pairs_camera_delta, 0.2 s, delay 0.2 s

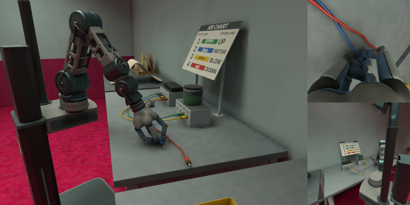R 16 163 846, 46 86 21, 26 9 -96, 0, tips 0 21 128, 22 0 155, 0 -19 96, 3 0 148. Base. Camera 420, -1 -95 -31

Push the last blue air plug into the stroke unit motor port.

position x=-2 y=-18 z=-5 rotation rx=-0.5 ry=-2.1 rz=+0.2 thumb thumb_x=+0 thumb_y=+7 thumb_z=-7 index index_x=-16 index_y=+0 index_z=-8 middle middle_x=+0 middle_y=-4 middle_z=+1 ring ring_x=+11 ring_y=+0 ring_z=-9 | base forward=+0 left=+0 turn_left=+0.0
